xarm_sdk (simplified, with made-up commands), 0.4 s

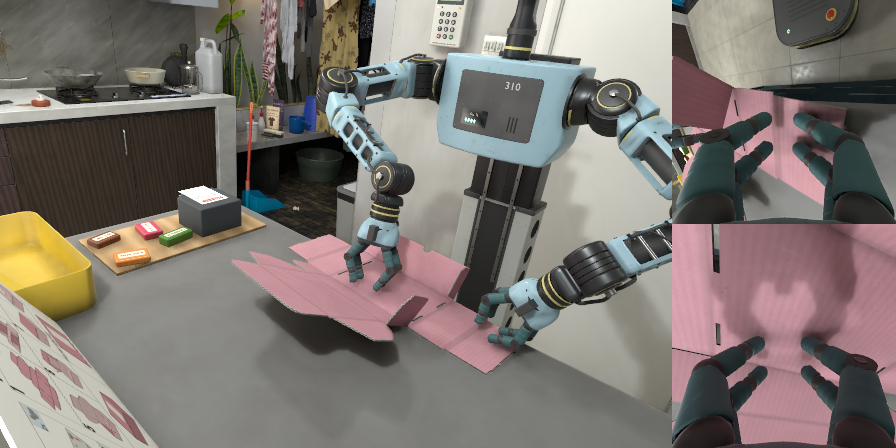R 490 -39 842, 25 4 -97, -22 98 -1, 36, tips 19 -27 130, 19 25 130, -19 27 131, -19 -27 131. L 448 223 845, -6 -57 -82, 13 81 -57, 21, tips 19 17 130, 19 -20 131, -19 -20 131, -19 18 130. Base. Camera 1186 432 1334, -71 -58 -40, -66 75 8
right.set_servo_cartesian([490.1, -39.1, 842.0, -179.2, 14.7, -167.4])
right.set_gripper_position(274)
right.move_thumb(18.8, -27.2, 130.3)
right.move_index(18.6, 25.0, 129.6)
right.move_middle(-18.6, 27.0, 130.6)
right.move_ring(-18.6, -26.9, 130.6)
left.set_servo_cartesian([448.1, 223.1, 845.0, -145.1, 1.1, 172.0])
left.set_gripper_position(161)
left.move_thumb(18.9, 17.0, 130.0)
left.move_index(18.6, -20.3, 131.1)
left.move_middle(-18.6, -20.1, 131.4)
left.move_ring(-18.6, 17.5, 130.4)
base.move(0.0, 0.0, 0.0)

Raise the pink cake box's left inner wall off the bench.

right.set_servo_cartesian([488.9, -33.1, 838.5, -179.5, 14.8, -163.8])
right.set_gripper_position(279)
right.move_thumb(18.8, -27.2, 130.6)
right.move_index(18.6, 25.6, 130.5)
right.move_middle(-18.6, 26.6, 130.7)
right.move_ring(-18.6, -26.6, 130.7)
left.set_servo_cartesian([428.6, 224.8, 840.9, -144.8, 1.0, 175.9])
left.set_gripper_position(207)
left.move_thumb(17.8, 22.7, 131.8)
left.move_index(18.6, -20.2, 131.2)
left.move_ring(-18.6, 23.0, 131.2)
base.move(-0.1, 0.0, 0.0)
